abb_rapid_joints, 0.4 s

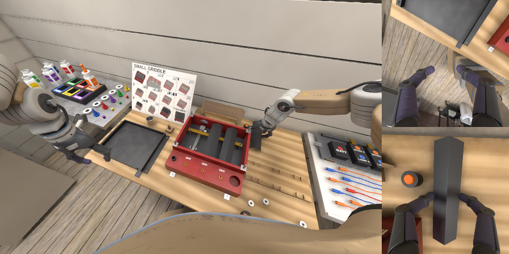R joints 86 45 -124 73 -46 -6 -118, 468 -459 856, 23 -13 -97, -52 -86 0, 49, tips 0 -30 145, 0 35 146. L joints 126 38 -125 125 -65 16 -97, 326 270 1054, 0 0 -100, 0 -100 0, 44, tips 0 31 146, 0 -30 147. Torso joints 589. Base. Camera 93 -12 1454, 63 -10 -77, -15 -99 0
T_ROB_R: MoveAbsJ [85.6,45.1,-123.9,72.8,-45.8,-6.3,-117.8], vmax, fine, tool0;
T_ROB_R: g_MoveTo 48.7;
T_ROB_R: Set_thumb [0.0,-30.4,145.4];
T_ROB_R: Set_index [0.0,34.8,145.6];
T_ROB_L: MoveAbsJ [126.1,37.5,-125.3,125.4,-64.5,15.8,-97.2], vmax, fine, tool0;
T_ROB_L: g_MoveTo 44.3;
T_ROB_L: Set_thumb [0.0,31.0,145.9];
T_ROB_L: Set_index [0.0,-29.9,146.6];
Set_torso [589.5];
Set_base [0.0,0.0,0.0];

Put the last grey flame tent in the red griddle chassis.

T_ROB_R: MoveAbsJ [85.5,45.0,-123.9,72.4,-45.6,-6.1,-117.9], vmax, fine, tool0;
T_ROB_R: g_MoveTo 23.0;
T_ROB_R: Set_thumb [0.0,7.8,128.6];
T_ROB_R: Set_index [0.0,-19.6,118.9];
T_ROB_L: MoveAbsJ [126.0,37.4,-125.3,125.2,-64.5,15.9,-97.4], vmax, fine, tool0;
T_ROB_L: Set_thumb [0.0,30.7,146.0];
T_ROB_L: Set_index [0.0,-30.9,146.3];
